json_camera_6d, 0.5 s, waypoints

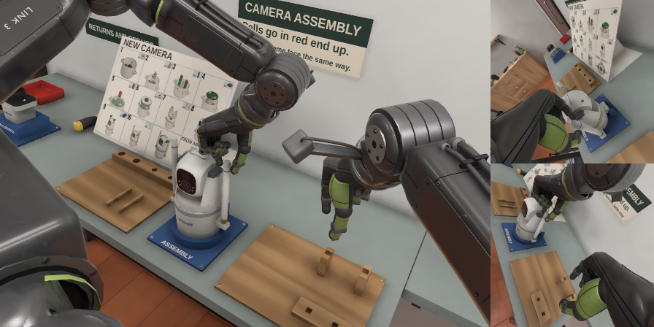R 125 79 570, -7 83 55, -3 -55 83, 24, tips 15 20 125, 15 74 126, 6 44 74, -10 41 66, -21 39 59. L -34 0 722, -7 83 55, 78 39 -49, 10, tips 15 -29 124, 15 -65 126, 6 -43 74, -10 -40 66, -21 -39 60. Base. Camera 608, 7 -83 -55
{"right": {"position": [0.125, 0.079, 0.570], "rotation": [-0.997, -0.037, -0.065, -0.034, -0.553, 0.833], "gripper": 0.024, "thumb": [0.015, 0.020, 0.125], "index": [0.015, 0.074, 0.126], "middle": [0.006, 0.044, 0.074], "ring": [-0.010, 0.041, 0.066], "little": [-0.021, 0.039, 0.059]}, "left": {"position": [-0.034, 0.000, 0.722], "rotation": [0.621, -0.391, 0.679, 0.780, 0.391, -0.489], "gripper": 0.010, "thumb": [0.015, -0.029, 0.124], "index": [0.015, -0.065, 0.126], "middle": [0.006, -0.043, 0.074], "ring": [-0.010, -0.040, 0.066], "little": [-0.021, -0.039, 0.060]}, "base": [0.000, 0.000, 0.000]}

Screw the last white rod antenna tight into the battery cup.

{"right": {"position": [0.124, 0.078, 0.570], "rotation": [-0.997, -0.036, -0.065, -0.034, -0.553, 0.832], "gripper": 0.024, "thumb": [0.015, 0.020, 0.125], "index": [0.015, 0.075, 0.126], "middle": [0.006, 0.044, 0.075], "ring": [-0.010, 0.041, 0.066], "little": [-0.021, 0.039, 0.059]}, "left": {"position": [-0.035, -0.001, 0.722], "rotation": [0.619, -0.393, 0.680, 0.782, 0.388, -0.488], "gripper": 0.003, "thumb": [0.015, -0.033, 0.124], "index": [0.015, -0.060, 0.126], "middle": [0.006, -0.043, 0.074], "ring": [-0.010, -0.041, 0.066], "little": [-0.021, -0.039, 0.060]}, "base": [0.000, 0.000, 0.000]}
